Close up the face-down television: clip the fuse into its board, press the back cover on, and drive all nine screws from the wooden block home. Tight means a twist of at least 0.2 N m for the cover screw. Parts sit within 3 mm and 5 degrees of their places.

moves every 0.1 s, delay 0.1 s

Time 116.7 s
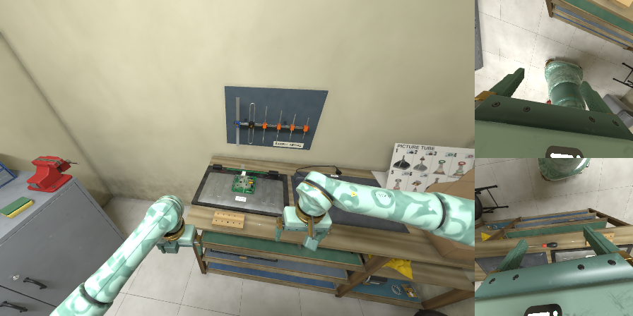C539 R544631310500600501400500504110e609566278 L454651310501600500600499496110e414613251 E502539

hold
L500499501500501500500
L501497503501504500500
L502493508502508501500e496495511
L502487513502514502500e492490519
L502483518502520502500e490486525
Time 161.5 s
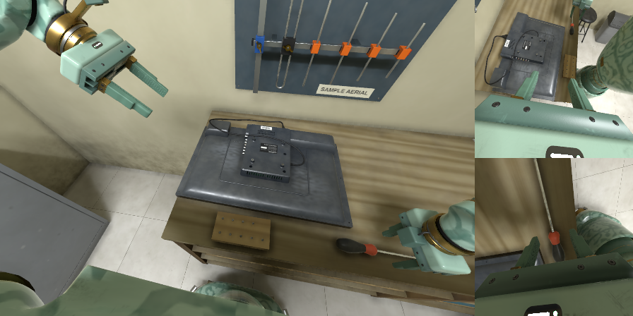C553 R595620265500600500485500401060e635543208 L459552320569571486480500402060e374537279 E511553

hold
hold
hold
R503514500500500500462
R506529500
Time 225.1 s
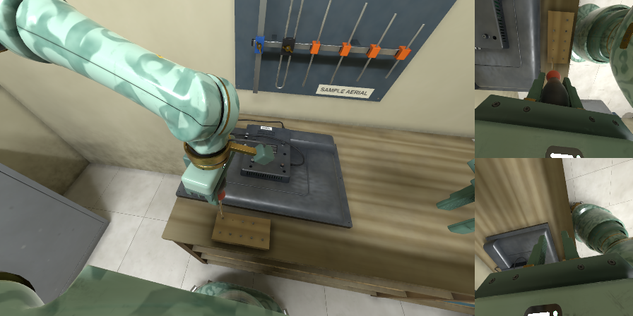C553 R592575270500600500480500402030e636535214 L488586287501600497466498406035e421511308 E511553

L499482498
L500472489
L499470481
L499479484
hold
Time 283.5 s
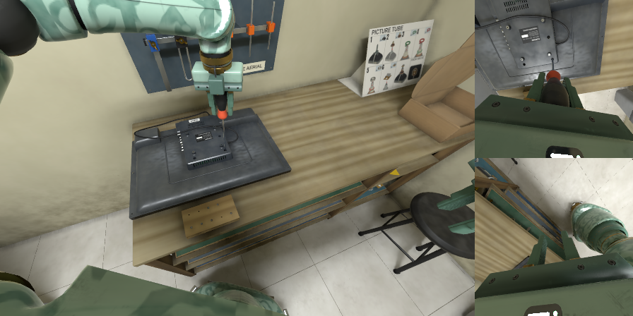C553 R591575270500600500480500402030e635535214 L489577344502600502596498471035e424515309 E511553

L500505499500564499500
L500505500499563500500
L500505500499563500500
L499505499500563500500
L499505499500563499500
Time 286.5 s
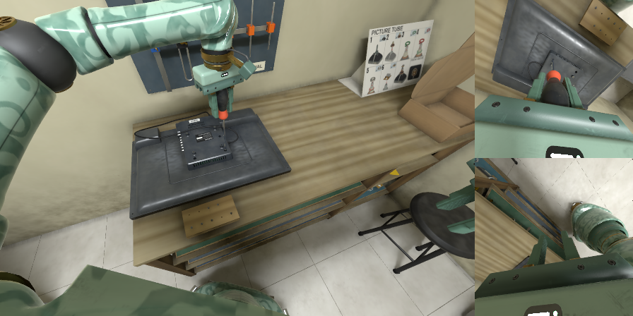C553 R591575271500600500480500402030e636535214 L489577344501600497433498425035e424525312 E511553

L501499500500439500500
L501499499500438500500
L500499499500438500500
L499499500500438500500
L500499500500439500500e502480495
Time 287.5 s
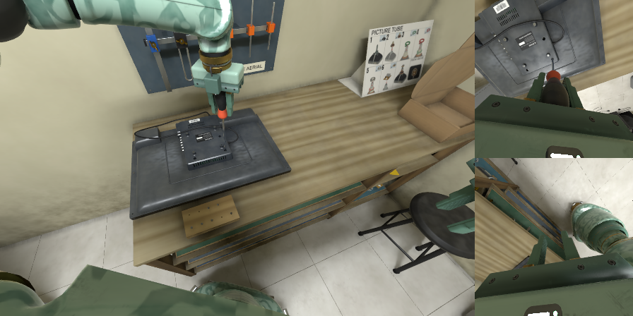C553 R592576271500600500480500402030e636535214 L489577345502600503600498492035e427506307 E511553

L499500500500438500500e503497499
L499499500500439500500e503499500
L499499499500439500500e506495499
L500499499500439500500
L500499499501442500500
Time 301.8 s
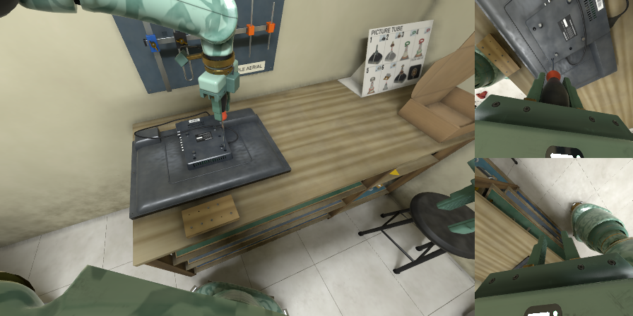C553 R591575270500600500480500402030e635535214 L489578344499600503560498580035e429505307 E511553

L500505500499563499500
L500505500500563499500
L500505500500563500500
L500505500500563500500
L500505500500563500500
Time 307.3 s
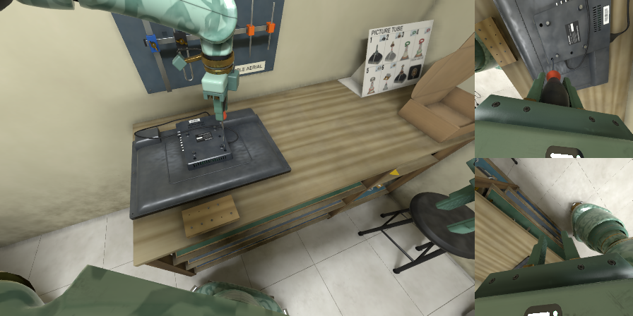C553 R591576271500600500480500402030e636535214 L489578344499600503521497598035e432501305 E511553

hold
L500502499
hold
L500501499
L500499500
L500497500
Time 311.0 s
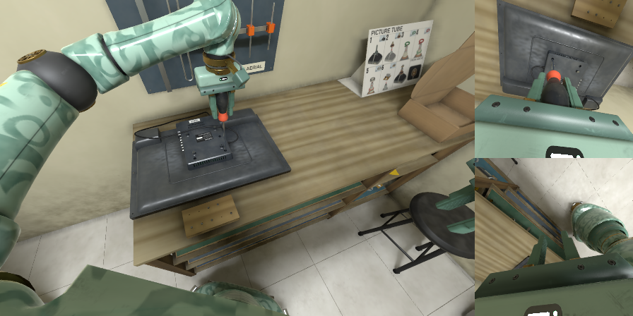C553 R591576271500600500480500402030e635535214 L489579344498600498401498484035e427540313 E511553

L500506499500516500500
hold
hold
hold
L499502500
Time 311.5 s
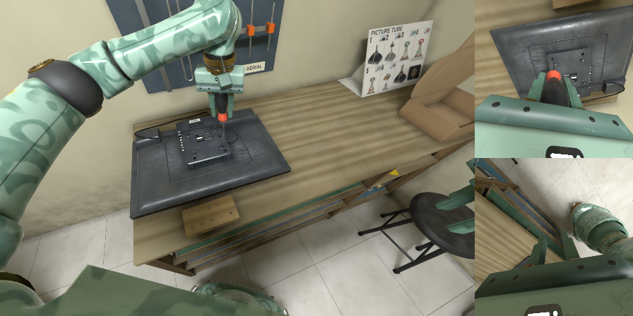C553 R591576271500600500480500402030e636535215 L489579344498600498400498506035e427540313 E511553

L499481498
L498460494500498500500
L495457476500478500500
L490472457500458500500
L486488445500447500500
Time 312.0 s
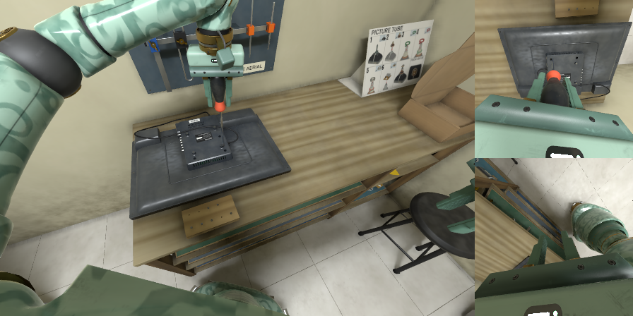C553 R591576271500600500480500402030e635535214 L487565335498600499403498477035e421526311 E511553

L486497442499445500500
L486500440498445500500e471477485
L486500439498444500500
L486504440499444500500
L488510445499444500500
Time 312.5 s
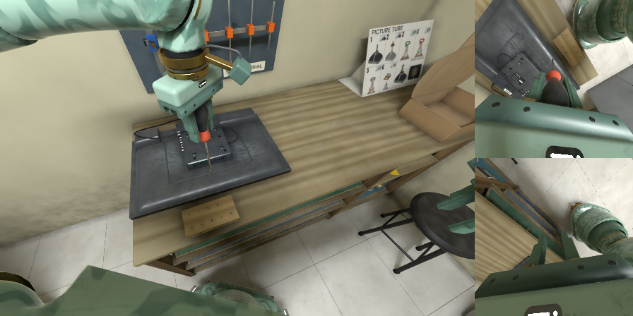C553 R591575270500600500480500402030e636535214 L479565305501600499466499406035e406513303 E511553

L492526463499445500500
L496537482499449500500
L499528494499466499500
hold
L500500499
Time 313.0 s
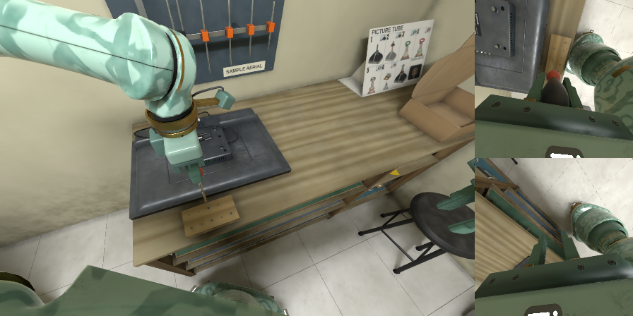C553 R591575270500600500480500402030e636535214 L477577295503600499534498406035e404511301 E511553

hold
L500501500
L500507500
L500513500
L499516500
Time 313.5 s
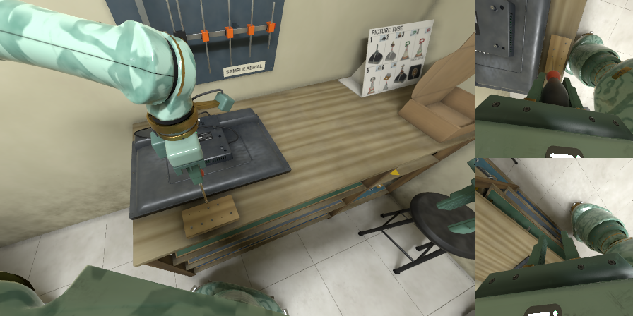C553 R591575270500600500480500402030e636535214 L477580295503600499533498406035e404513302 E511553

L499516500
L500512499
L500508499
L500505499
L500504500
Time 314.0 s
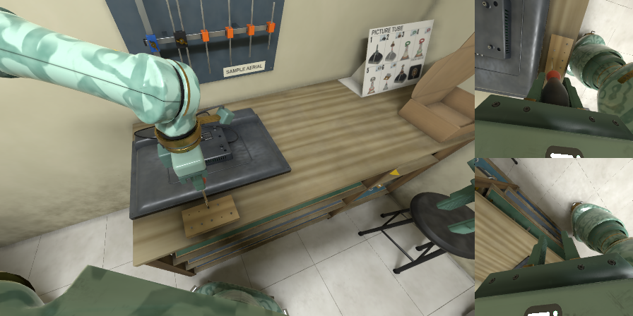C553 R591575270500600500480500402030e636535214 L477586295503600499533498406035e405517303 E511553

hold
L500500500
L500492500
L500482498
L505472489
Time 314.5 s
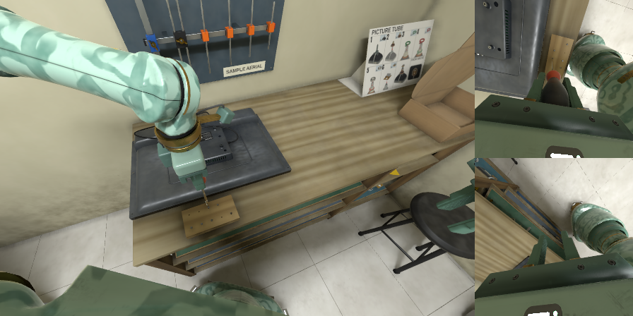C553 R591575270500600500480500402030e636535214 L477583295503600499533498406035e404515302 E511553

L509469481
L507479485
L503492493
hold
L500500500
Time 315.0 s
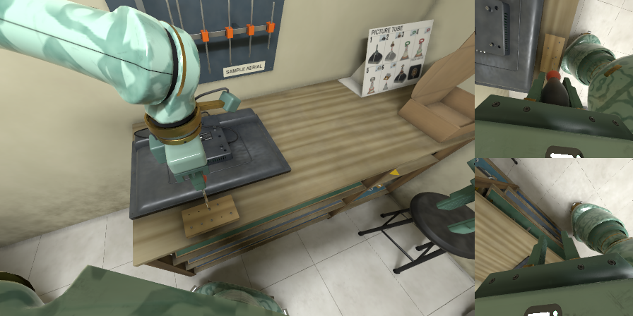C553 R591575270500600500480500402030e636535214 L480574289503600499533498406035e407508301 E511553

hold
hold
L500497500
L500485503
L500473508500496500500
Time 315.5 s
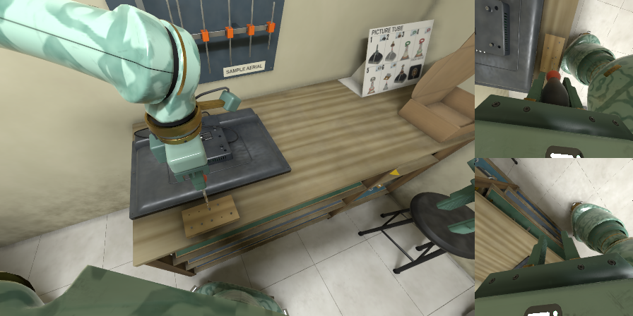C553 R591575270500600500480500402030e636535214 L480572290503600499533498406035e407507301 E511553

L500474524500478500500
L501483540500459500500
L501492552500448501500
L501497557500446501500
L501499557501446500500
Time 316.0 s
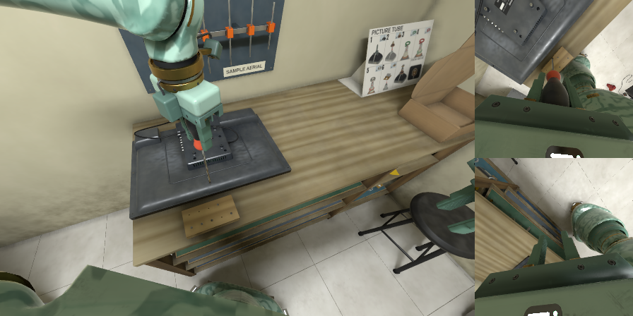C553 R591575270500600500480500402030e636535214 L480564311503600499586498449035e408500298 E511553

L501499557501446500500
L500499558501446500500
L501500558501446500500e523500509
L501500558502446501500e524509513
L500500557501447501500e526518517
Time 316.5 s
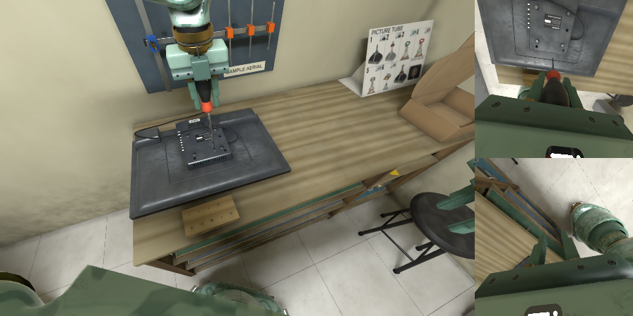C553 R591575271500600500480500402030e636535214 L481564341501600502591498542035e420499302 E511553

L500503555501446501500e530520517
L501506549501446500500e532520516
L501510533502446501500
L500512515502450501500
L500507504501468500500
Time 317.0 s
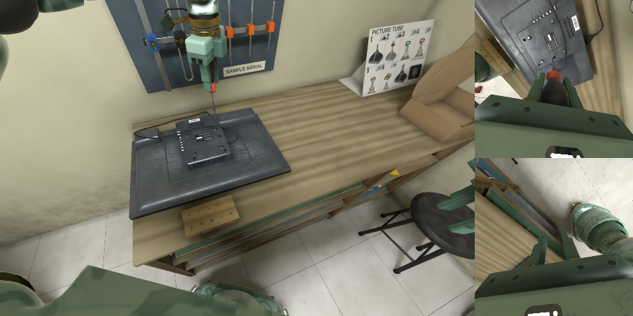C553 R591575270500600500480500402030e635535214 L481567361498600502517498598035e433506307 E511553

hold
L499500500500498500500
hold
hold
L503504499
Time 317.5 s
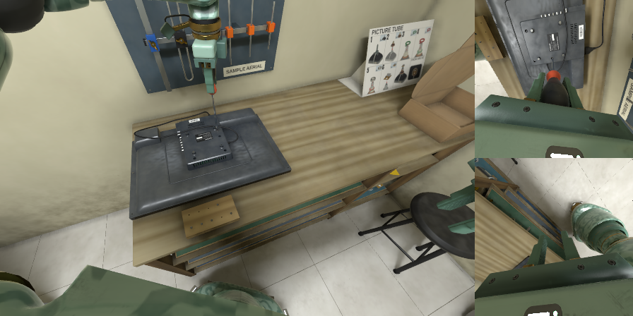C553 R591575270500600500480500402030e635535214 L481568362498600502506498600035e434506307 E511553

L506509499
L505514499
L502515499
L500512499
L499507499
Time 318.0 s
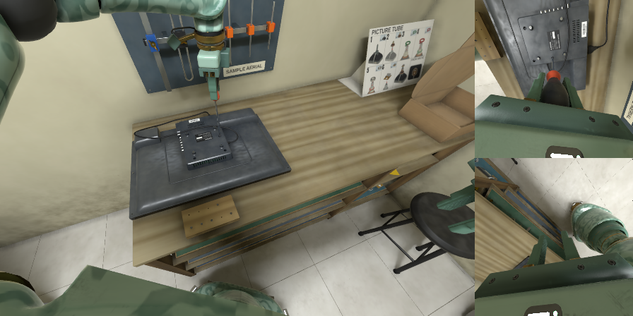C553 R591575270500600500480500402030e636535214 L483575362498600502507498600035e435509309 E511553

L500504499
L500503499
L500502500
hold
hold
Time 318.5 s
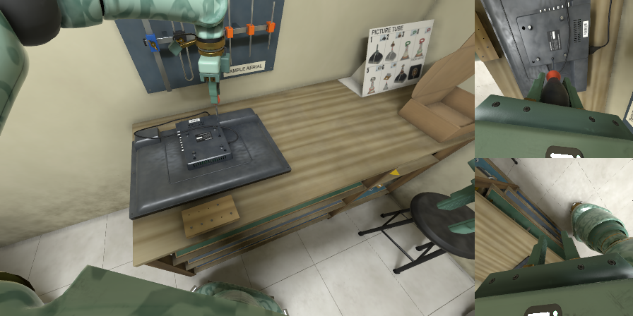C553 R591575270500600500480500402030e636535214 L483577362498600502507498600035e435510309 E511553

hold
L500502499
L499505499500504500500
L500505499500525500500
L500505500500547500500
L500505500499559500500
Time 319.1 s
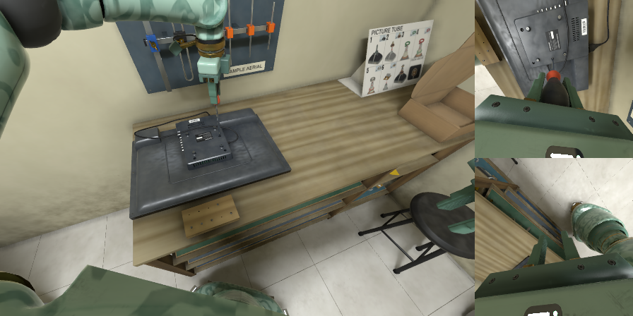C553 R591575271500600500480500402030e635535215 L483577362498600503529498596035e433512310 E511553

L499505501499563499500
L500505500499563499500e491515502
L500505500500562499500e494514503
L500505499500562500500e494517503
L500505500500563500500e494521503
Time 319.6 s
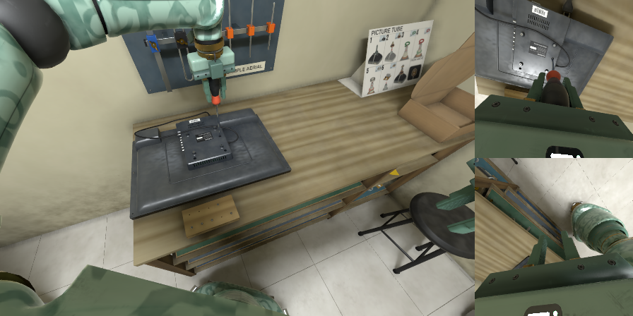C553 R592576271500600500480500402030e636536215 L484577362501600503598498518035e429520312 E511553

L500505500499563499500e497519503
L500505500499563499500
L500505499500562499500
L500505499500563499500
L500505499500563499500
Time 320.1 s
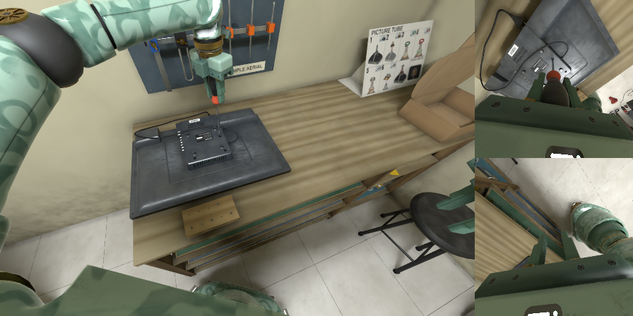C553 R591575271500600500480500402030e636535214 L484577362503600500560498420035e429528313 E511553

L500505499500563499500
L500505499500563500500
L500505500499563500500
L499505500499563500500
L499505500499563499500
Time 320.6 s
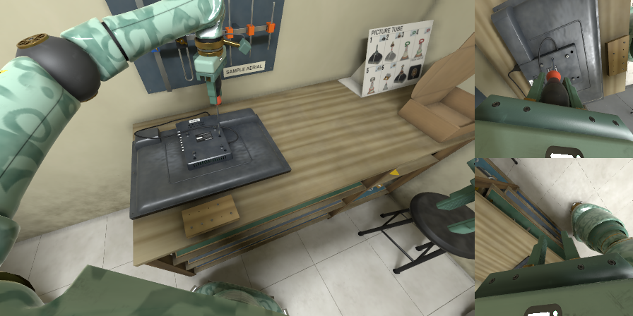C553 R591575271500600500480500402030e635535214 L483577362500600497455498411035e432534314 E511553

L499505499500563499500
L499505500500563499500
L499505500499563499500
L499505500499562500500
L499505500500563500500
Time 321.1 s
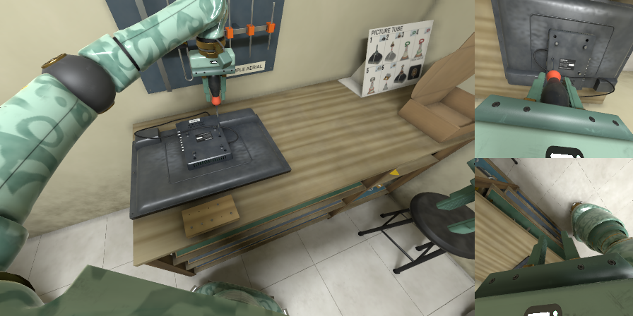C553 R591575271500600500480500402030e635535214 L483577362498600498400498501035e434541314 E511553

L499505500500563499500
L499505501499563499500e501511499
L500505501499559500500e501509498
L500505500500538500500
L500505500500515500500
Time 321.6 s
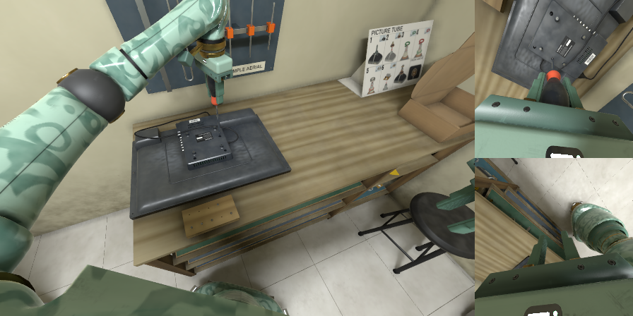C553 R591576271500600500480500402030e636535214 L483577362497600501452498588035e436545313 E511553

L499505500
hold
L499504500500501500500
L500500500
L500496500500497500500
L500496499500476500500
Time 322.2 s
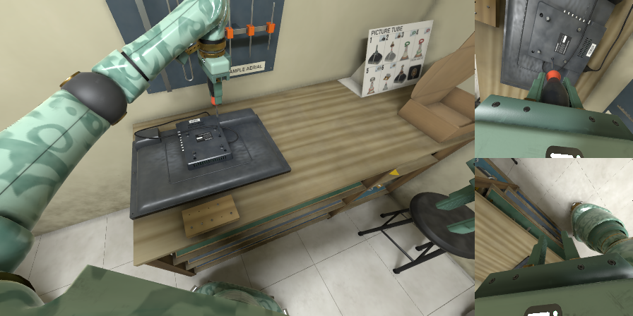C553 R591576271500600500480500402030e636535214 L483577362497600501457498590035e436545313 E511553

L499496498501453500500
L499498499501441500500
L500499499500439500500
L500499499500439500500
L500499499500438500500
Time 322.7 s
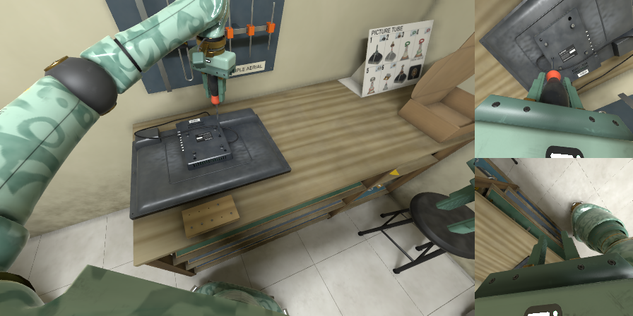C553 R591575271500600500480500402030e636535214 L483577362497600498403498524035e433537313 E511553

L500499499500439500500
L500499499500438500500
L500499499501438500500
L501499499501439500500
L501499499500438500500
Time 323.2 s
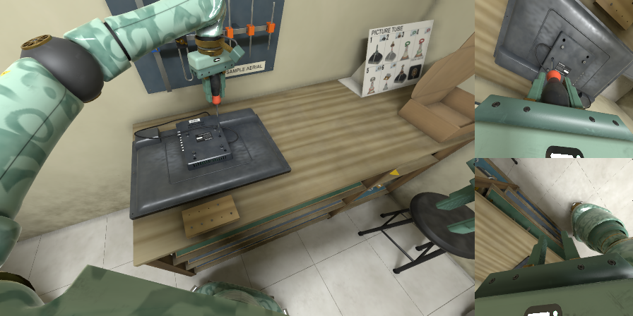C553 R591576271500600500480500402030e636535214 L483577361500600498436498423035e431531313 E511553

L500499500500439500500
L500499500500439500500
L500498500500439500500
L500499500500439500500
L500499500500438500500
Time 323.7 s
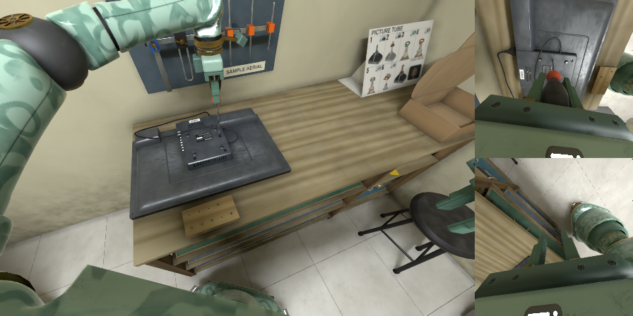C553 R591576271500600500480500402030e636535214 L484576362502600499540498409035e429525312 E511553

L500499500500439500500e500483497
L500499499500438500500
L500499499500439500500
L500498500500439500500
L499499500501439500500
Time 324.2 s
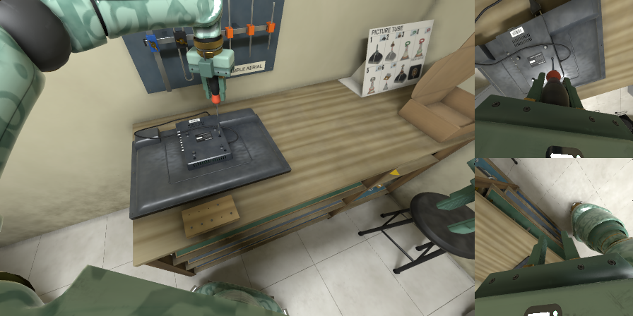C553 R591575270500600500480500402030e636535214 L484577362502600501600498496035e430517311 E511553

L499499500501439500500
L499499499500439500500
L499499499500438500500e503497499
L499499499500439500500
L499499500500443500500
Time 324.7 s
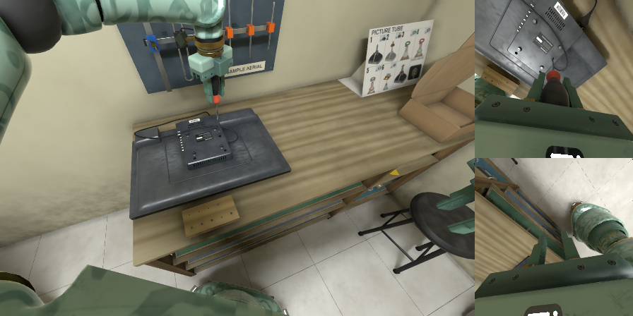C553 R591576271500600500480500402030e635535214 L483577362499600502549498587035e432512310 E511553

L500499500501463500500
L500500499501485500500
L499502499
L499503500
hold
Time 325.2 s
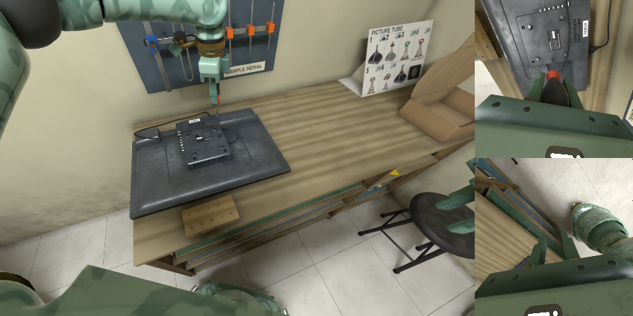C553 R592576271500600500480500402030e636535214 L483577362499600502507498600035e434511309 E511553

hold
hold
hold
L500503499
L500505500500504500500
L500505500500525500500
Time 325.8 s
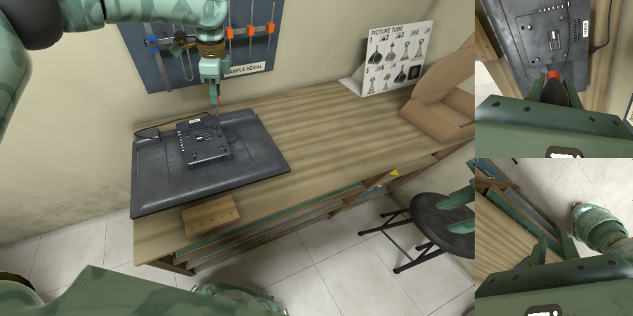C553 R592576271500600500480500402030e636535215 L483578362498600503509498600035e434511310 E511553

L500505500499547500500
L500505500499559499500
L500505500499562499500
L500505500500563499500
L501505500500564500500e494517503
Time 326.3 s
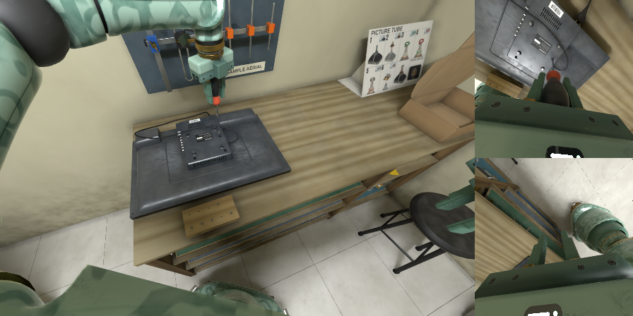C553 R591576271500600500480500402030e636535215 L483578362501600503587498549035e430519311 E511553

L500505500500563500500e496515503
L500505500500563500500e497516503
L500505500499563499500e499516503
L500505500499563499500e500518503
L500505499500563499500e500517503
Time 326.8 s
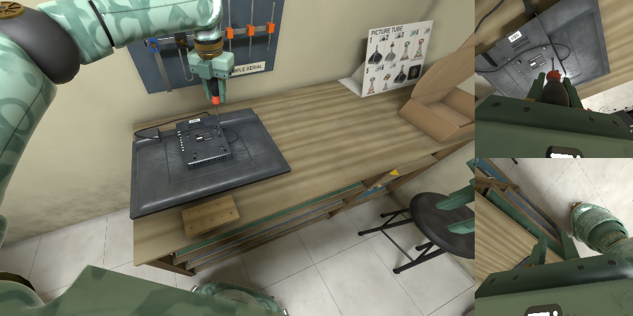C553 R591575271500600500480500402030e636535214 L484578362503600500583498444035e429525313 E511553

L500505499500564499500
L500505499500563499500
L500505500500563500500
L500505500500563500500
L500505500500563499500
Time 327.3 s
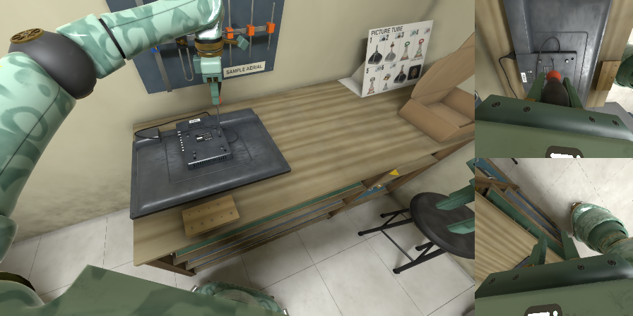C553 R591576271500600500480500402030e635535214 L483578362501600498486498401035e431532313 E511553

L499505500499563499500
L499505500499563499500
L500505500500564499500
L500505499500563499500
L500505500500563499500
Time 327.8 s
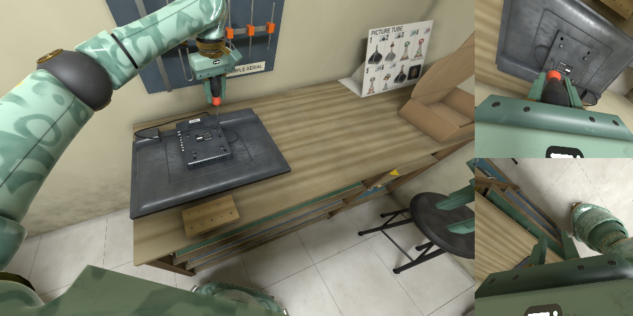C553 R591576271500600500480500402030e636535215 L483578362498600498405498469035e433539314 E511553

L499505500499563499500
L500505500499564499500
L500505500500562499500
L500505500500563499500e501512500
L500504501499559499500
